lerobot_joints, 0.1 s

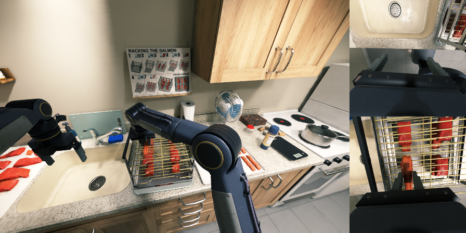R joints -42 45 -2 64 -25 75 45, 523 78 439, 26 -1 -97, 1 -100 1, 26. L joints 14 8 7 78 -21 91 -7, 418 371 493, 0 0 -100, 0 -100 0, 110. Torso joints 581. Base. Head -8 32. Camera 62 -10 887, 84 -12 -53, -14 -99 0
{"right_j1.pos": -41.8, "right_j2.pos": 44.7, "right_j3.pos": -1.7, "right_j4.pos": 63.5, "right_j5.pos": -24.7, "right_j6.pos": 74.7, "right_j7.pos": 44.7, "right_grip.pos": 24, "left_j1.pos": 14.1, "left_j2.pos": 8.2, "left_j3.pos": 7.4, "left_j4.pos": 78.3, "left_j5.pos": -21.2, "left_j6.pos": 90.9, "left_j7.pos": -7.5, "left_grip.pos": 100, "t1.pos": 580.9, "forward.pos": 0.0, "left.pos": 0.0, "turn_left.pos": 0.0, "pan.pos": -7.9, "tilt.pos": 32.1}

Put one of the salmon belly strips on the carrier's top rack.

{"right_j1.pos": -42.7, "right_j2.pos": 48.3, "right_j3.pos": -1.7, "right_j4.pos": 62.2, "right_j5.pos": -24.8, "right_j6.pos": 72.6, "right_j7.pos": 46.5, "right_grip.pos": 22, "left_j1.pos": 14.1, "left_j2.pos": 8.2, "left_j3.pos": 7.4, "left_j4.pos": 78.3, "left_j5.pos": -21.1, "left_j6.pos": 90.9, "left_j7.pos": -7.4, "left_grip.pos": 100, "t1.pos": 581.0, "forward.pos": 0.1, "left.pos": 0.0, "turn_left.pos": 0.0, "pan.pos": -7.9, "tilt.pos": 32.1}
